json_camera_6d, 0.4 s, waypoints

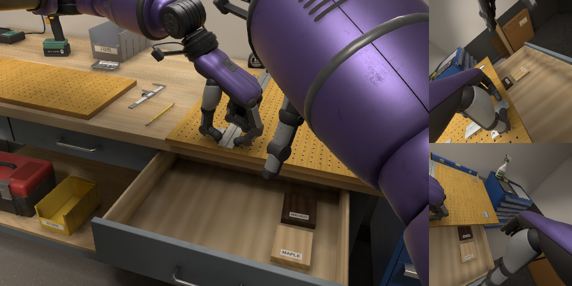R 187 19 665, -4 85 52, 89 -21 41, 168, tips 26 -19 216, 37 182 218, 7 183 219, -22 184 213, -49 181 180. L 37 -4 998, -7 85 52, -94 -23 26, 15, tips 30 -53 196, 30 -110 198, 11 -79 110, -18 -75 98, -39 -73 89. Camera 1400, 4 -85 -52
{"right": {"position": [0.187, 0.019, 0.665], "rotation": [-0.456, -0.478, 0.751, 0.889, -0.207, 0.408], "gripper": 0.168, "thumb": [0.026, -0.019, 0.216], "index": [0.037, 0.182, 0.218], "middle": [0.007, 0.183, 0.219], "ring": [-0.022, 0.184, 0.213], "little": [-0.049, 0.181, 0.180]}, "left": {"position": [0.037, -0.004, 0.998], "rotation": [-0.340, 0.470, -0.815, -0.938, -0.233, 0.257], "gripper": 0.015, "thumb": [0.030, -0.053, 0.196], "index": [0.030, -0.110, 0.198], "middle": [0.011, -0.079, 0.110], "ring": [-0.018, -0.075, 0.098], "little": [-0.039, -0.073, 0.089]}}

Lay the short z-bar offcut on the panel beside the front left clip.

{"right": {"position": [0.186, 0.019, 0.665], "rotation": [-0.455, -0.478, 0.752, 0.890, -0.208, 0.407], "gripper": 0.168, "thumb": [0.026, -0.018, 0.216], "index": [0.037, 0.182, 0.218], "middle": [0.007, 0.183, 0.219], "ring": [-0.022, 0.184, 0.213], "little": [-0.049, 0.181, 0.180]}, "left": {"position": [0.037, -0.002, 0.997], "rotation": [-0.338, 0.481, -0.809, -0.939, -0.228, 0.256], "gripper": 0.021, "thumb": [0.030, -0.049, 0.196], "index": [0.029, -0.114, 0.198], "middle": [0.012, -0.079, 0.110], "ring": [-0.018, -0.076, 0.098], "little": [-0.039, -0.073, 0.090]}}
